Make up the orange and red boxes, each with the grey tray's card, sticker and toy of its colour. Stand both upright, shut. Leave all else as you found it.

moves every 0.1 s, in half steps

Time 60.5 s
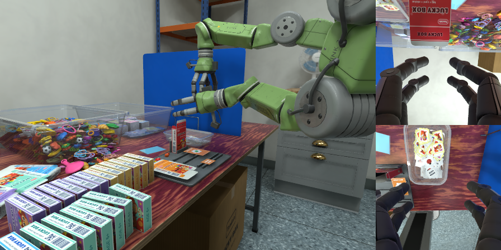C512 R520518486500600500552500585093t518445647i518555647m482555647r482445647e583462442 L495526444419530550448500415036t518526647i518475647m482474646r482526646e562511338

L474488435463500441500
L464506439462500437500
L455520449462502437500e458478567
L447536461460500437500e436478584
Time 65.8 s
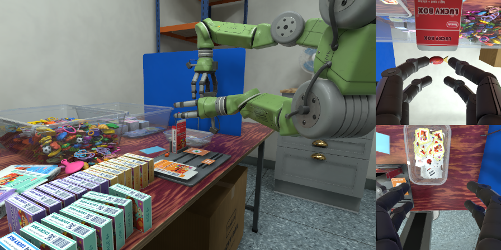C512 R520518486500600500552500585093t518445647i518555647m482555647r482445647e583462442 L496529449415513552448500415029t518523646i518478647m482482645r482518645e562513341

L504512500
hold
L500500498
hold
hold
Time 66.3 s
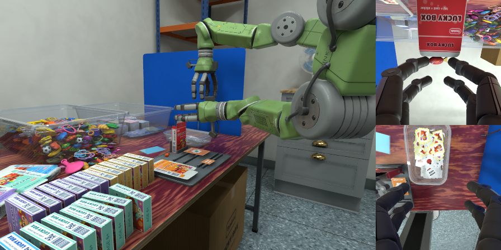C512 R520518486500600500552500585093t518445647i518555647m482555647r482445647e583462442 L496530450416510553447500415029t518523646i518478647m482482645r482518645e562513341

hold
Lt500499500i500501500
Lt500499500i500501500
Lt500501500i500499500m500499500r500501500
Lt500502500i500498500m500498500r500502500
Lt500503500i500497500m500497500r500503500
Lt500503500i500497500m500496500r500504500
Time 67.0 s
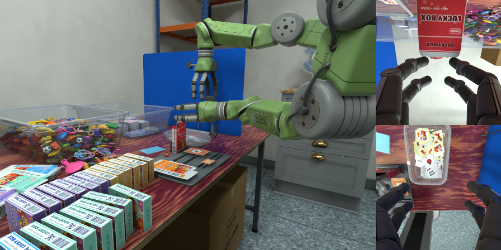C512 R520518486500600500552500585093t518445647i518555647m482555647r482445647e583462442 L496530450416510553447500415033t518525647i518476647m482480645r482519645e562513341

Lt500508500i500492500m500489501r500511501
Lt500512500i500488500m500484501r500516501
Lt500516500i500484500m500481501r500520501
Lt500511500
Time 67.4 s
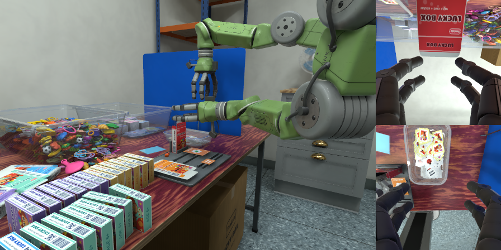C512 R520518486500600500552500585093t518445647i518555647m482555647r482445647e583462442 L496530450416510553447500415056t518537647i518465647m482466647r482534646e562513341

Lm500491500
hold
hold
Lr500501500
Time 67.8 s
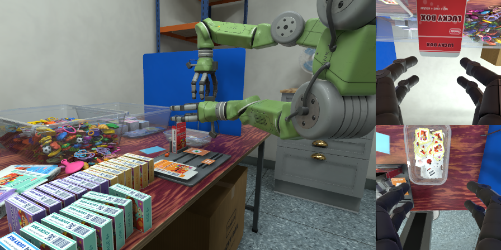C512 R520518486500600500552500585093t518445647i518555647m482555647r482445647e583462442 L496530450416510553447500415069t518543647i518458647m482457647r482542647e562513341

L500494498498498498500
L498486498494498492500
R504502494502500502500 L496474500488500482500
R514510484504500508500 L494466502483500470500
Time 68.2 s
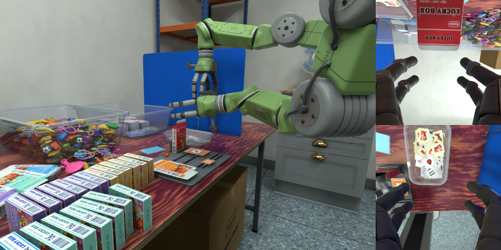C512 R520518485499600501552500585093t518445647i518555647m482555647r482445647e583463442 L495527450417521551448500415069t518543647i518458647m482457647r482543647e562513342

R527520471508500514500 L492462504477500461500
R541532455511500520500e575586446 L492464506473500455500e493488524
R545538445515502524500e596584432 L492470506471500453500e476476563
R540542437521502533500e557542459 L494478508467500449500e468470581
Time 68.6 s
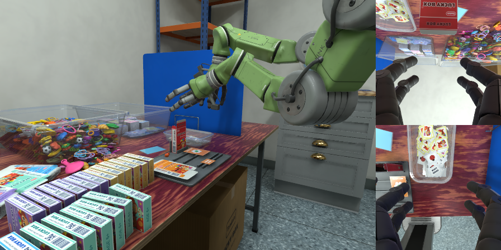C512 R527525476484598511553500585093t518445647i518555647m482555647r482445647e599478431 L493521451429555544448500415069t518543647i518458647m482457647r482543647e559509350

R530542431525500541500 L494486508467500445500
R514540424533500551500 L498500502465500443500
R498536420535500557500 L504512496465500443500
R484536422537500559500 L510520494465500443500
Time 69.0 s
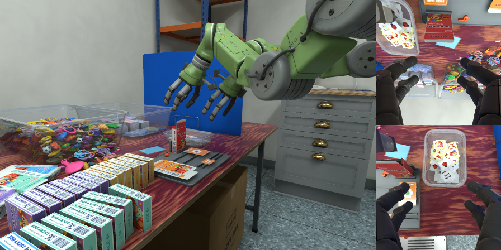C512 R528533461451581532554499584094t518445647i518555647m482555647r482445647e627487415 L494523451458587526448500415069t518543647i518458647m482457647r482543647e550500367

R476538423537500559500 L510526494465500443500
R464544427535498557500 L508526494467500447500
R452550429533498555500 L508526494471500453500
R442552439529496549500 L506520494477500463500
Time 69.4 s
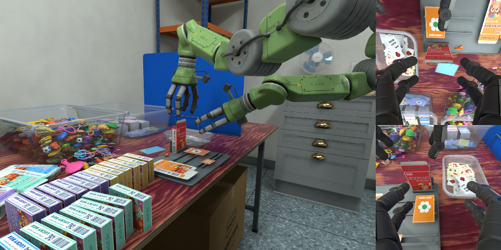C512 R519542447426546548554499584094t518445647i518555647m482555647r482445647e642496421 L497529449492600505448500415069t518543647i518458647m482457647r482543647e539487380

R433548452525496543500 L506512494485500474500
R443538469515498528500 L504506494492500484500
R458524485510498516500
R478512495504498508500
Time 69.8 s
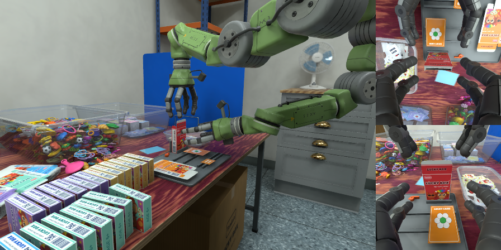C512 R508549443418526551553499585094t518445647i518555647m482555647r482445647e632507424 L498531449502600499448500415069t518543647i518458647m482457647r482543647e535482384

hold
hold
hold
Re502520502
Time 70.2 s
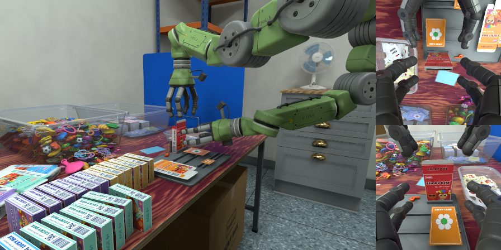C512 R508549443418526551552500585094t518445647i518555647m482555647r482445647e631507423 L498531449502600499448500415069t518543647i518458647m482457647r482543647e535482384

Re502522502
hold
R500498498
R498500500t500506500i500496500m500496500r500504500
R490504506t500512500i500490500m500490500r500510500
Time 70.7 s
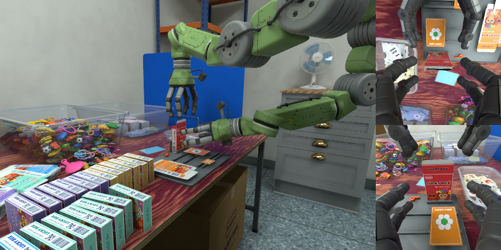C512 R507549443418526551552500585092t518446647i518554647m482554647r482446647e631508423 L498531449502600499448501415069t518543647i518458647m482457647r482543647e535482384

R480510511t500504499i500496500m500496500r500504500
R470516519t500512499i500481499m500481499r500519499
R463516521t500497500i500497500m500497500r500503500
R463514521t500499500i500497500m500497500r500504500
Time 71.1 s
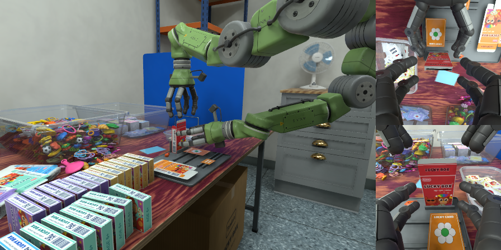C512 R501552447418526551553500585067t518457647i518540646m482540646r482460646e625509421 L498531449502600499448500415069t518543647i518458647m482457647r482543647e535482384

R468510517t500498500
R478506513t500503500r500499500
R486500508t500505500i500492500m500492500r500508500
Rt500517498i500474495m500474495r500526495
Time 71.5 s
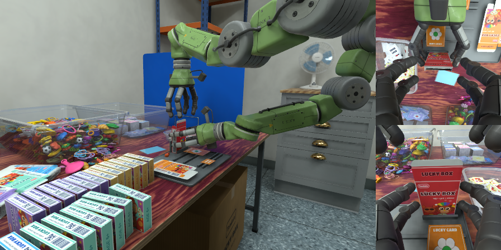C512 R496554450418526551553500585070t518456647i518542647m482542647r482458647e620510421 L498531449502600499448501415069t518543647i518458647m482457647r482543647e535482384

R500498500t500501500i500501500m500501500r500499500
Rm500507500r500494500
Rt500495500i500510500m500509500r500493500
Ri500505500m500505500
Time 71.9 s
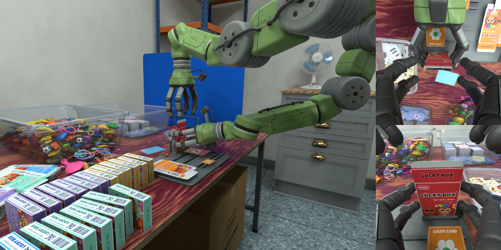C512 R496554450418526551552500585068t518458647i518542647m482542646r482458647e619510421 L498531449502600499448501415069t518543647i518458647m482457647r482543647e535482384

Rt500505500i500495500m500495500r500505500
R500500498t500505500m500491500r500507500
Rt500505500i500495500m500494500r500506500
Rt500505500i500495500m500495500r500505500
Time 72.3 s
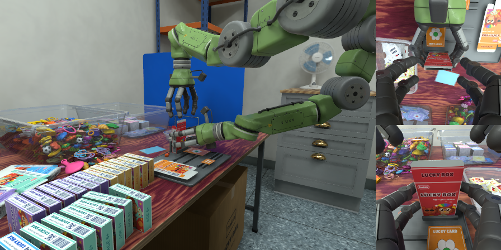C512 R496554450418526551553500585061t518461647i518538647m482538646r482462647e619510421 L498531449502600499448501415069t518543647i518458647m482457647r482543647e535482384

Rt500505500i500495500m500500501r500501500
Rt500501500i500499500m500499500
Rt500502499i500495499m500494499r500505499
hold
Rt500503500r500504500
